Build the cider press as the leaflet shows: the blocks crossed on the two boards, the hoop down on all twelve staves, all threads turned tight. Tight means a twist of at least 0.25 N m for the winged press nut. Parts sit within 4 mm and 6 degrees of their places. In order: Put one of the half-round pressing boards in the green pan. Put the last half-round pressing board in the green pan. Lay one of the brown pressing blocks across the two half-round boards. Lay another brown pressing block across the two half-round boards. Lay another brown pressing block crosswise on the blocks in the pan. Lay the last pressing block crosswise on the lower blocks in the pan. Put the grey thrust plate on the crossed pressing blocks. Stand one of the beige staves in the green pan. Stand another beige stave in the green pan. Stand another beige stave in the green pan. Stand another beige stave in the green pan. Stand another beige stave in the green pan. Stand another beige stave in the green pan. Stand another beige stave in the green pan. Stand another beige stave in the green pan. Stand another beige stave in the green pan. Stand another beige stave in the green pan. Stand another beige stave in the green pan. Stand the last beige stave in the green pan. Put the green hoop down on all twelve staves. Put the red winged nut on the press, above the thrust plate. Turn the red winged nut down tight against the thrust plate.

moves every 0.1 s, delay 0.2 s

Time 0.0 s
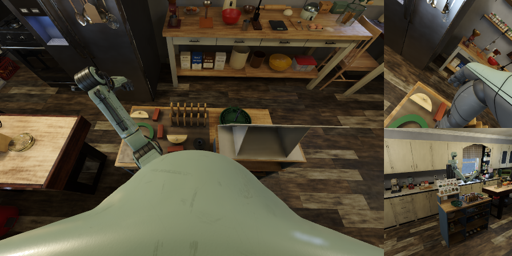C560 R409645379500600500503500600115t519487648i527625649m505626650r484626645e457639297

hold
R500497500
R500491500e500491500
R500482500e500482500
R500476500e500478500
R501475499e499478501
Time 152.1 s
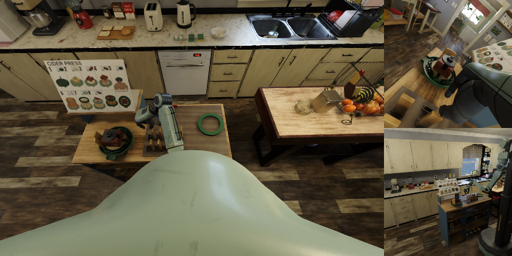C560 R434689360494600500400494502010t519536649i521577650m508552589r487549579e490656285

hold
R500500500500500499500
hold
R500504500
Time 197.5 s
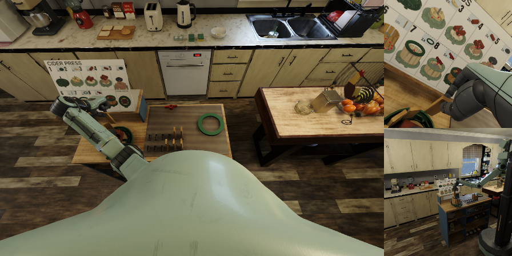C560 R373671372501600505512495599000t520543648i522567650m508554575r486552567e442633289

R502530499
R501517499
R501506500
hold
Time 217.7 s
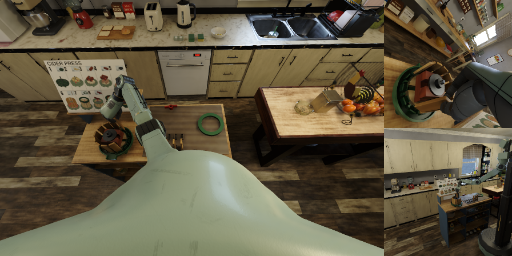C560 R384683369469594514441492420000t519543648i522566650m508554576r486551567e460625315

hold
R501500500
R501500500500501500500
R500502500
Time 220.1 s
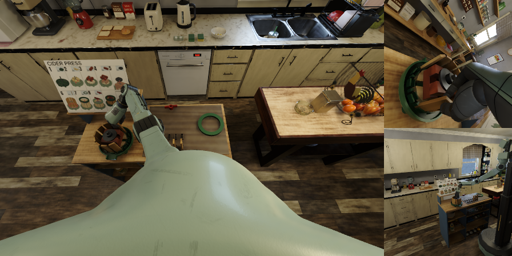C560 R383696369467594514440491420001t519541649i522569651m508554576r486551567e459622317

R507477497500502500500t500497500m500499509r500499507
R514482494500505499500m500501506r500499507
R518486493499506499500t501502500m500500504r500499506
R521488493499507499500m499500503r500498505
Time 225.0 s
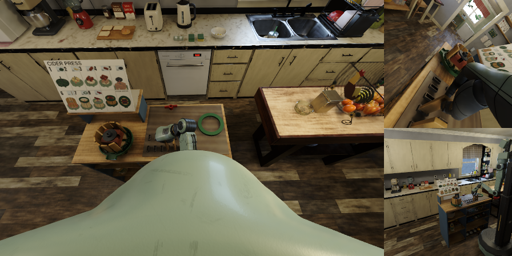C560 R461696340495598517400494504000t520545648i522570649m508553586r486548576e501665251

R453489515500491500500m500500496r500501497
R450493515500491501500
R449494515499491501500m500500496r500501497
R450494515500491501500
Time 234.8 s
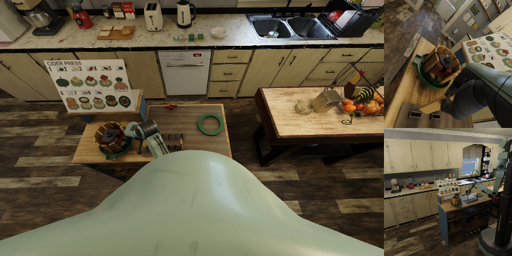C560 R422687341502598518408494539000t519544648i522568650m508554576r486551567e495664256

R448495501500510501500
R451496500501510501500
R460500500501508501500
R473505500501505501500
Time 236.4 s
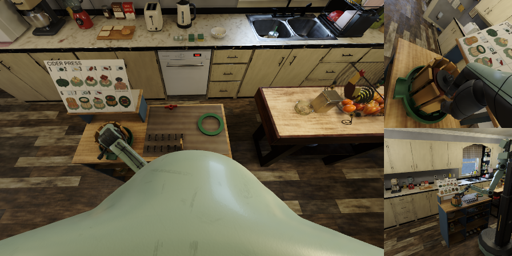C560 R390694341505598518421493560000t519545649i522568650m508554576r486552567e478660264

hold
Rt502508498i501492498
R500500500t500503499i500497499
Rt500499500i500501500
hold
Rt500499500i500501500
R500498500t500499500
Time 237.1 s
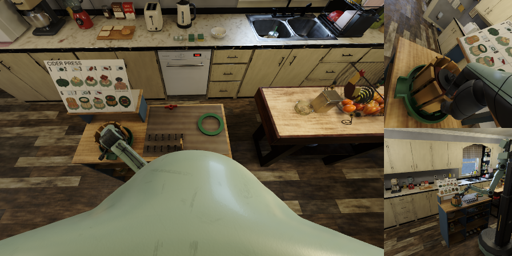C560 R390696341505598518421493560000t519543649i522570651m508554576r486552567e479661264

R501488500t501497500i500503500
R505477500500499500500t500493500i499507500m500499503r500498504
R521476500501496499500t500494500i499506500m500499504r500497507
R539481500502493498500t500496500m500498509r500497509
R549491499502491498500m500499505r500498508
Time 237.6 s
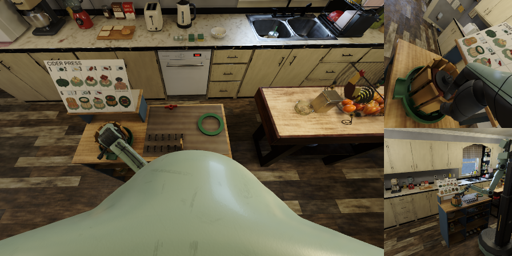C560 R391691341505598518420493560004t520540649i522573650m508554576r486552568e479661264

R552498499501490499500
R552502500502490498500m500500503r500500503
R552503500502491498500r500500502
R552504499502491498500
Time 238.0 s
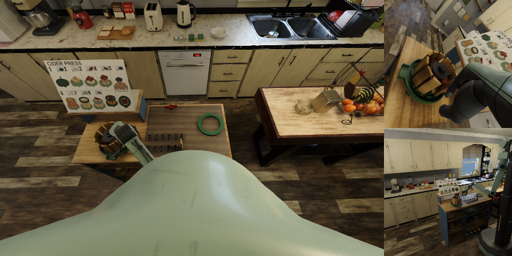C560 R410685341504598522413493549009t519536649i521577651m508552584r487548578e489663259

R553504499502491498500m499500503
R553503499502491498500
R552503499502490498500m500500503
R552504500502490499500
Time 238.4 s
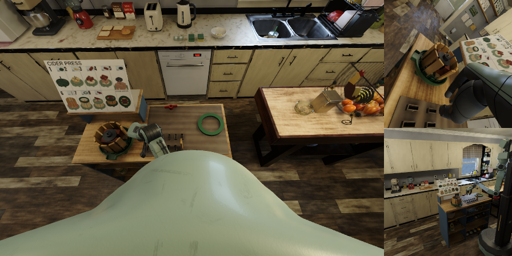C560 R432686341502596526407493536009t519536649i521577651m508552587r487548580e499665250

R553504500502491499500
R553504500502491498500
R552503500502491498500
R552504499502491498500
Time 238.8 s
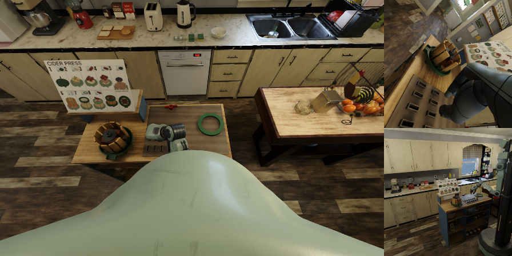C560 R455688341498595530403492521009t519536649i521577651m508552589r487548580e502665243

R550505499502491498500
R540508500501493499500
R527510501501496499500
R514507501500498498500
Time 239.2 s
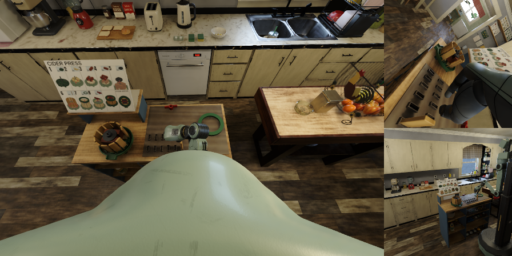C560 R477689340495594534401492507009t519536649i521577651m508552590r487548580e501665244

R504503500
hold
hold
R500509500
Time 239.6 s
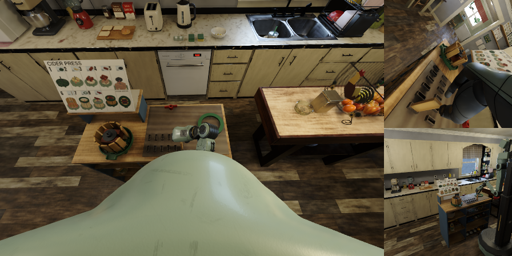C560 R485692341494594534400493503009t519536649i521577651m508552590r487548580e501665245

R500518500
R500520500
R500516500
R500509499
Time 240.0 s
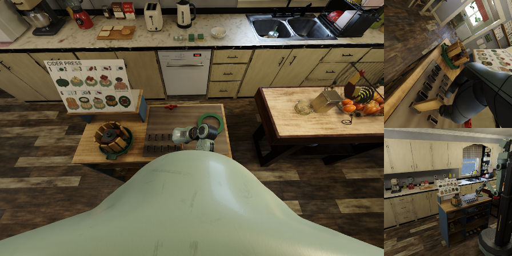C560 R484696341495594534400493503009t519536649i521577651m508552590r487548580e501665244

R500503500
hold
R500500500
Rt500502500i500497500
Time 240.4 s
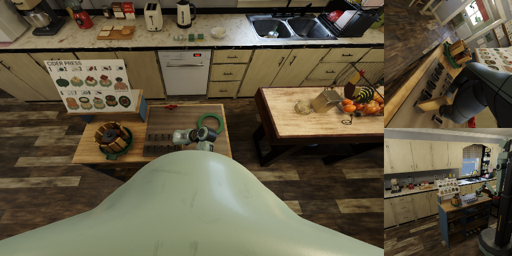C560 R484700341495594534400493503009t519536649i521577651m508552590r487548580e501665243

Rt500505500i501493500
R500501500t500505500
Rt500505500i501493500
Rt500505500i501493500
Rt500505500i501493500
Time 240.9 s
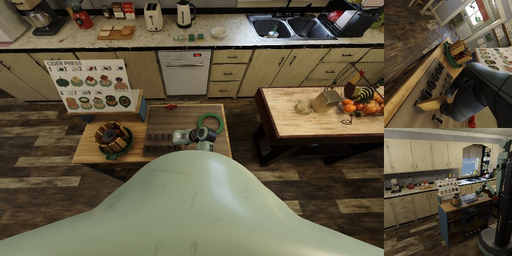C560 R484700341495594534400493503002t519540649i522571651m508552590r487548580e501665243

Rt500501500i500496499
Rt501505498i501493497m500500498r500500499
Rt501510496i501490495m500499496r500500496
Rt502514495i502492496
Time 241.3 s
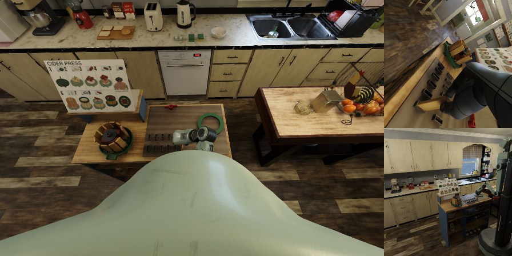C560 R484700341495594534400493503000t519541650i522566651m508552590r487548580e501665243

R500498500t502517495i502491496m500500496r500500496
R499487500t502514496i502487496m500500496r500500497
R495475500m500500496r500500497
R480472502t501511497i502485495m500500496r500501497
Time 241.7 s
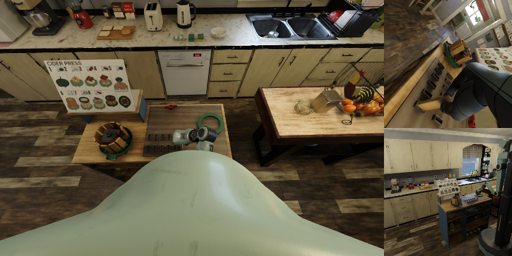C560 R484699340495594534400493503000t519544648i522567651m508552585r487548575e501665243

R464475505500501500500m500500496r500501497
R454479506
R450482506500501501500t502513497m500501497r500501497
R449483506
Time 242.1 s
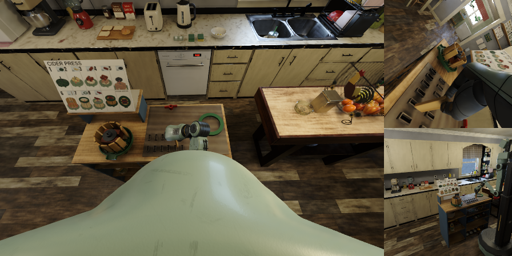C560 R473688342496594534400494504000t519543649i522566651m508552580r487549571e501665245

R449483506
R449483506500501502500m500501498r500501498
R449483506
R449483506500501501500
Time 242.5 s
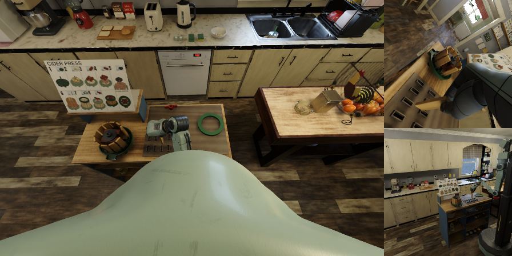C560 R451681345496594534400494505000t519543649i522566651m508553577r486550569e500665252

R449483506
R449483506501501501500
R449483506
R449483506500501502500
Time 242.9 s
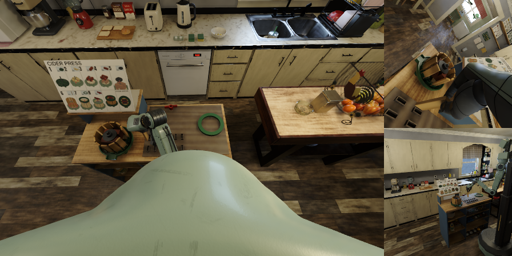C560 R429673347496594534400494507000t519543649i522566651m508553576r486551568e494663262

R449484506
R449484506500501501500
R452488506
R464506504
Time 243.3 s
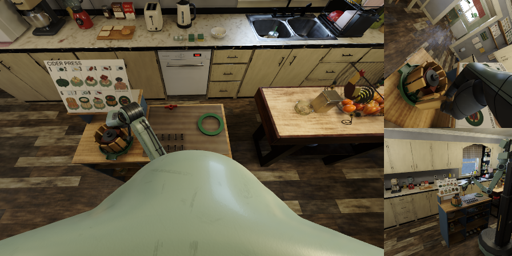C560 R407666350496594534401493509000t519543649i522566651m508553576r486551567e483660272

R478527503501500501500
R491539501
R499542500
R502538500
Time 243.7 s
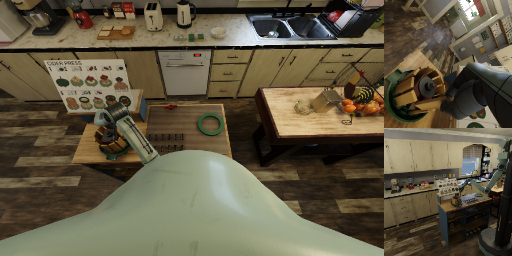C560 R393671351497594534401493510000t519543649i522566651m508553576r486551567e476657276

R502531500
R501518501
hold
Rt503513496i502487496m500501500r500501500
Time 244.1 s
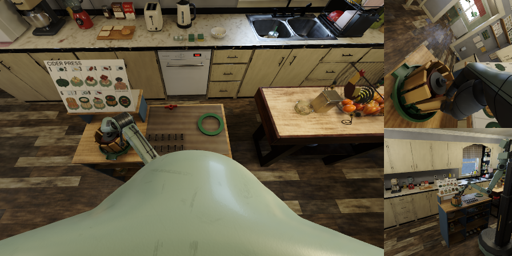C560 R393686351496594534401492509000t519543649i522566651m508553576r486551567e479659272

hold
R500500499500501500500
R499501499500502498500
R498502499500503496500
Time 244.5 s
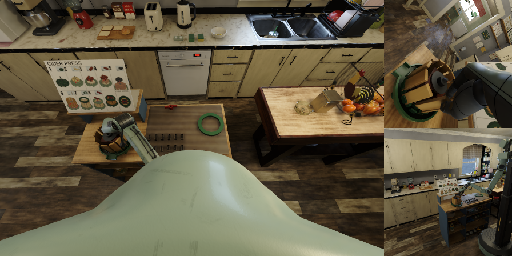C560 R393686351496594535401492510000t519543649i522567651m508554576r486552567e479659271

R498509500500503497500
R499517500
R501521499
R501519500
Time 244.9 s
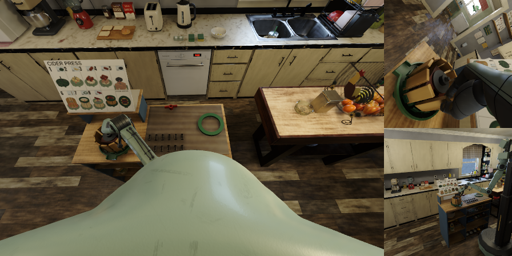C560 R392689351501594534401496513000t519543649i522567651m508554576r486552567e478659271

R501511500
R500504500
R500501500
hold
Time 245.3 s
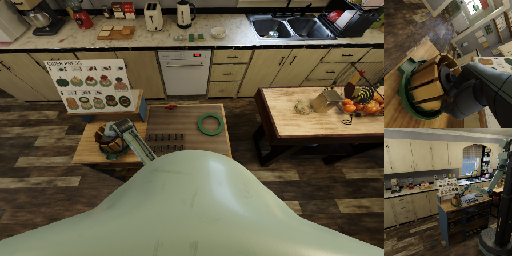C560 R392696351501594535401496514000t519543649i522567651m508554576r486552567e479660270

Rt503510497i502489497
Rt501503499i501496499
R500500500t500499500i500501500
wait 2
Rt500499500i500501500
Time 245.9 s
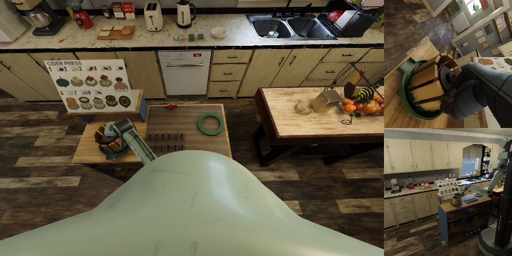C560 R392696351501594535401496513000t519542649i522568652m508554576r486552567e479660270

R500497500t500497500i499503500
R502486500t500493500i499508499m500498503r500499503
R506475502t500492499i499509498m500499504r500499506
R523475506498501500500t500496500i499506499m500499509r500499506
R536482509497503500500t501500500i500502500m500501506r500499507
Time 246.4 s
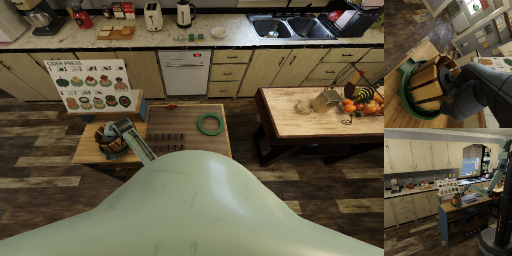C560 R393693351501594535401496513005t519539649i521571651m508554576r486552568e479659270

R527491507t500502500m500500504r500499506
R511497502498501499500m499500503r500498505
Rm499500503
hold
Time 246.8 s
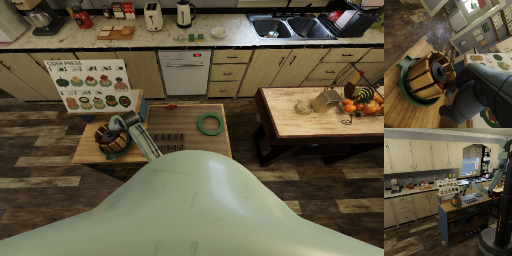C560 R403685354501595533401495516011t519535649i521577650m508553584r487550577e482660270

Rm500500503r500500501
hold
Rt499491501i501503500m500498499r499500503
Rt499490501m499498500
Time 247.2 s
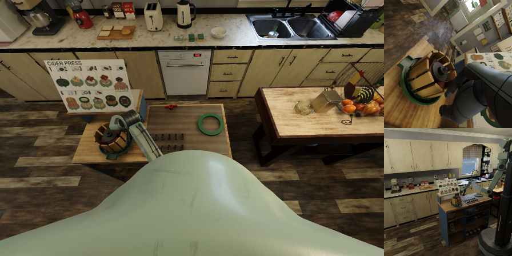C560 R404685354502595531401497516010t519536649i521577650m508553587r487548579e483660271

Rt499490501i501503500m499498499r499500503
Rt499490500i501504500m500498499r499500503
Rt499491500i501504501m500498499
Rt499491500i501505501m500498499r499500503
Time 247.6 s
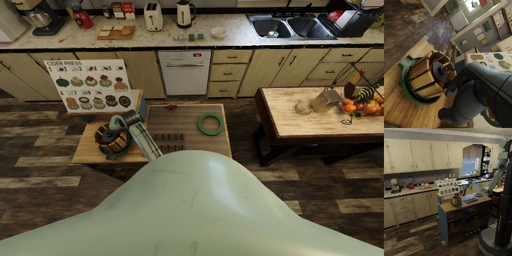C560 R404685354502595531401497516019t518527650i522579650m507551588r486548582e482660271

R500500500t499492500i501505501m500498499r499501503
Rt499493499i502503500m500498500
Rt499494499i501503500r500501503
Rt500497499i502503500m500499501r500501503
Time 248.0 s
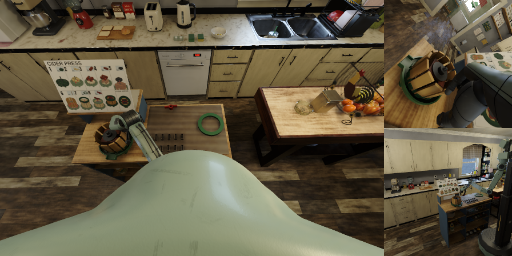C560 R404685354502595531401497516031t517517650i523585651m507549587r484548586e482660271

Ri502504500m500499501r500501503
Rt500501500i502504500m500499501r500501503
Ri501504500m500499501r500501503
R507499502i501513500m500497504r500504509
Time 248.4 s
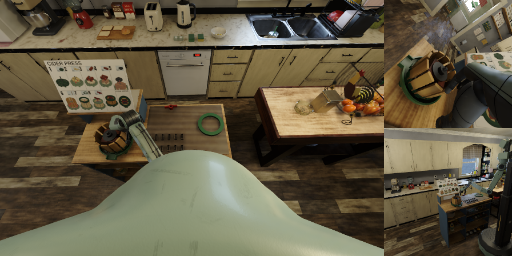C560 R404685354502595531401497516037t516512649i526589651m507547587r484550589e482660271

R519498505499501500500i500513500r500504509
R533500508497503500500i500512499m500497504r500505509
R543504511496503501500i500509499m500498504r500506509
R548508512496503500500m500498504r500506509
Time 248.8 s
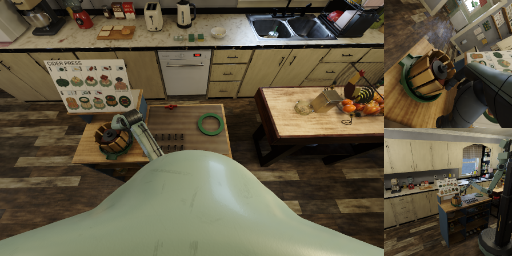C560 R408685355502595531402497517040t516513649i527600652m507544591r484553598e484660271

R550510512496504500500m500498504r501507508
R550511512495504500500m500498504r500508508
R549512512495504499500r500508508
R550513512495504499500r500509507
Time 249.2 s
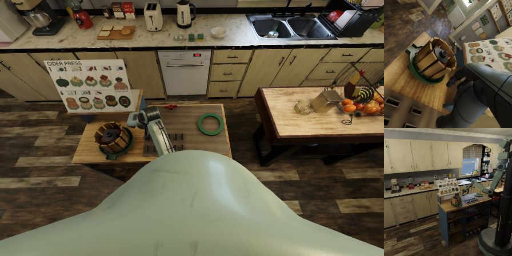C560 R428688359502597525403497522043t516513649i527609651m507542596r484560608e491661269

R550512512496504500500r500510507
R549511513496504500500r500510507
R549512512495504500500r500511506
R550512512495504500500r500510505
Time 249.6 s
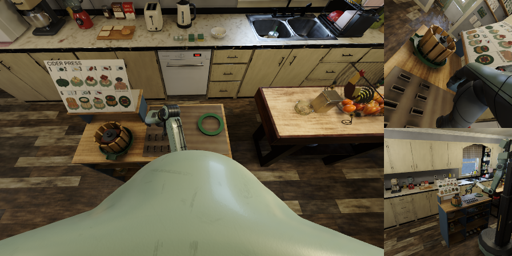C560 R450693364503598518404498528043t516513649i527609651m507540599r484571618e496662270

R550512512496503500500r500508505
R549511513496503499500r500505504
R549511512496504499500r500503504
R549511513496504500500r500503504
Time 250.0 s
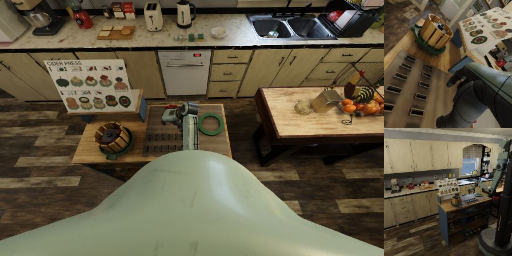C560 R472699369502599511406498533043t516513649i527609651m507540599r484584625e501661274

R550512512496504500500r500503504
R550511512496504500500r500503504
R550511512495504500500r500504503
R550511513495504500500r500504503
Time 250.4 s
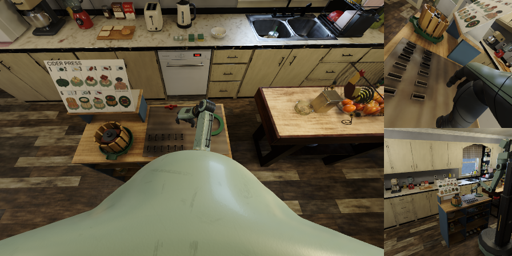C560 R494704374502600504408500538043t516513649i527609651m507540599r484588631e508658281

R549512512496503501500r500504503
R549512512497503501500r500504503
R549511512496504500500r500504503
R542511510497504500500r500504503
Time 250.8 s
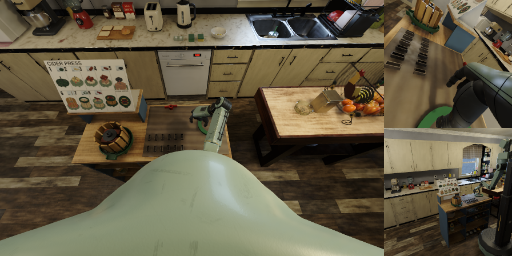C560 R516709379500600497410501543043t516513649i527609651m507540599r484593635e517653291

R531513508498502500500r500504503
R518512504499501499500r500504503
R506505502500501499500r500504503
Rr500505502
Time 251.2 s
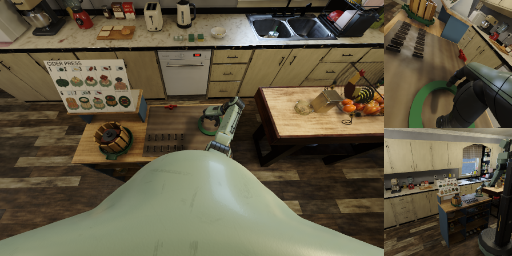C560 R534715383498600492412502547043t516513649i527609651m507540599r484598639e528644301

Rr500505502
Rr500505502
R500505500r500505502
R500514500r500505502
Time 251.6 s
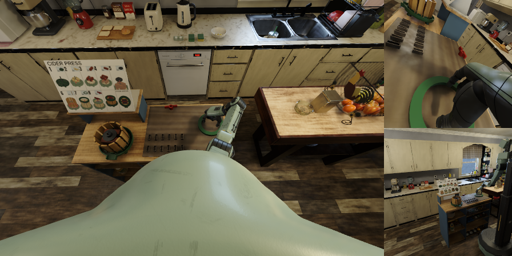C560 R536716384498600492412502548043t516513649i527609651m507540599r484604642e529643303

R499519500r500505502
R499519500r500505501
R500514500
R500506500
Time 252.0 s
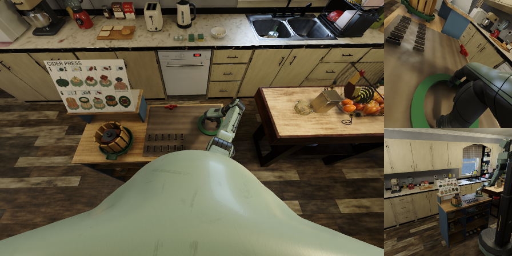C560 R535721384498600492412503548042t516513649i527609651m507540599r484611645e529642304

Ri500500499
hold
Ri500501499
Ri500500499
